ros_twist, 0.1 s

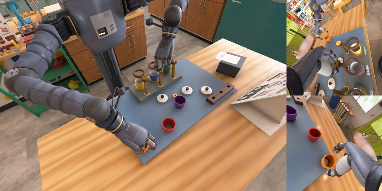R 685 -209 93, 0 0 -100, 86 50 0, 71, tips 15 4 124, 24 90 126, 6 90 125, -10 41 66, -21 39 60. L 486 78 166, 0 0 -100, -46 89 0, 21, tips 16 -29 124, 24 -65 125, 5 -67 125, -10 -42 56, -22 -42 51. Base. Camera 860 -269 589, -54 32 -78, 61 78 -10

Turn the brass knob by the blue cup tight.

right_twist: {linear: {x: 0.000, y: 0.000, z: 0.000}, angular: {x: 0.00, y: 0.00, z: 0.00}}
right_gripper: {position: 0.071}
right_thumb: {thumb_x: 0.000, thumb_y: 0.000, thumb_z: 0.000}
right_index: {index_x: 0.000, index_y: 0.000, index_z: 0.000}
right_middle: {middle_x: 0.000, middle_y: 0.000, middle_z: 0.000}
right_ring: {ring_x: 0.000, ring_y: 0.000, ring_z: 0.000}
right_little: {little_x: 0.000, little_y: 0.000, little_z: 0.000}
left_twist: {linear: {x: -0.004, y: -0.002, z: -0.005}, angular: {x: -0.02, y: 0.03, z: 1.16}}
left_gripper: {position: 0.032}
left_thumb: {thumb_x: -0.001, thumb_y: 0.044, thumb_z: -0.001}
left_index: {index_x: 0.000, index_y: -0.042, index_z: -0.001}
left_middle: {middle_x: 0.000, middle_y: -0.043, middle_z: -0.001}
left_ring: {ring_x: 0.001, ring_y: 0.012, ring_z: 0.021}
left_little: {little_x: 0.000, little_y: 0.000, little_z: 0.000}
cmd_vel: {linear: {x: 0.000, y: 0.000}, angular: {z: 0.00}}
